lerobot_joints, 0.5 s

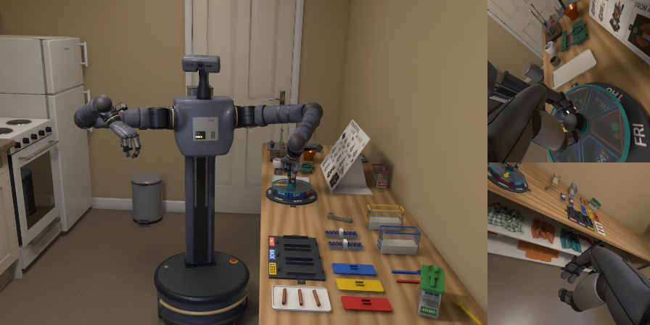R joints 102 79 -80 102 116 -75 -26, 480 -340 233, 2 6 -100, 62 78 6, 15, tips 15 32 124, 23 62 126, 7 62 125, -10 40 66, -22 39 59. L joints 109 54 -120 94 118 -108 -152, 425 350 78, 0 -1 -100, 99 -13 0, 24, tips 15 -26 124, 24 -65 125, 6 -66 125, -10 -43 56, -22 -41 51. Torso joints 649. Base. Camera 2262 -282 744, -93 21 -29, 21 98 3
{"right_j1.pos": 101.7, "right_j2.pos": 78.8, "right_j3.pos": -79.8, "right_j4.pos": 101.9, "right_j5.pos": 115.6, "right_j6.pos": -74.8, "right_j7.pos": -25.7, "right_grip.pos": 16, "right_thumb_x.pos": 14.6, "right_thumb_y.pos": 31.9, "right_thumb_z.pos": 124.4, "right_index_x.pos": 23.5, "right_index_y.pos": 61.8, "right_index_z.pos": 125.9, "right_middle_x.pos": 6.6, "right_middle_y.pos": 61.8, "right_middle_z.pos": 125.2, "right_ring_x.pos": -10.0, "right_ring_y.pos": 39.9, "right_ring_z.pos": 65.7, "right_little_x.pos": -21.7, "right_little_y.pos": 38.9, "right_little_z.pos": 59.4, "left_j1.pos": 109.1, "left_j2.pos": 54.0, "left_j3.pos": -119.8, "left_j4.pos": 93.7, "left_j5.pos": 118.4, "left_j6.pos": -107.9, "left_j7.pos": -151.5, "left_grip.pos": 25, "left_thumb_x.pos": 14.8, "left_thumb_y.pos": -26.5, "left_thumb_z.pos": 124.2, "left_index_x.pos": 23.8, "left_index_y.pos": -64.7, "left_index_z.pos": 125.4, "left_middle_x.pos": 5.9, "left_middle_y.pos": -65.6, "left_middle_z.pos": 125.0, "left_ring_x.pos": -9.9, "left_ring_y.pos": -42.9, "left_ring_z.pos": 55.6, "left_little_x.pos": -21.7, "left_little_y.pos": -41.4, "left_little_z.pos": 50.8, "t1.pos": 648.8, "forward.pos": 0.0, "left.pos": 0.0, "turn_left.pos": 0.0}

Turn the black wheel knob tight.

{"right_j1.pos": 101.7, "right_j2.pos": 78.8, "right_j3.pos": -79.7, "right_j4.pos": 101.8, "right_j5.pos": 115.7, "right_j6.pos": -74.8, "right_j7.pos": -25.7, "right_grip.pos": 16, "right_thumb_x.pos": 14.6, "right_thumb_y.pos": 31.8, "right_thumb_z.pos": 124.4, "right_index_x.pos": 23.4, "right_index_y.pos": 61.8, "right_index_z.pos": 125.9, "right_middle_x.pos": 6.6, "right_middle_y.pos": 61.9, "right_middle_z.pos": 125.1, "right_ring_x.pos": -10.0, "right_ring_y.pos": 40.0, "right_ring_z.pos": 65.9, "right_little_x.pos": -21.5, "right_little_y.pos": 38.9, "right_little_z.pos": 59.4, "left_j1.pos": 109.1, "left_j2.pos": 52.9, "left_j3.pos": -119.5, "left_j4.pos": 95.6, "left_j5.pos": 115.1, "left_j6.pos": -109.5, "left_j7.pos": -156.0, "left_grip.pos": 9, "left_thumb_x.pos": 13.8, "left_thumb_y.pos": -33.5, "left_thumb_z.pos": 122.2, "left_index_x.pos": 23.8, "left_index_y.pos": -61.7, "left_index_z.pos": 124.4, "left_middle_x.pos": 5.9, "left_middle_y.pos": -62.6, "left_middle_z.pos": 124.0, "left_ring_x.pos": -10.2, "left_ring_y.pos": -42.4, "left_ring_z.pos": 55.7, "left_little_x.pos": -21.2, "left_little_y.pos": -40.9, "left_little_z.pos": 51.7, "t1.pos": 648.7, "forward.pos": 0.0, "left.pos": 0.0, "turn_left.pos": 0.0}
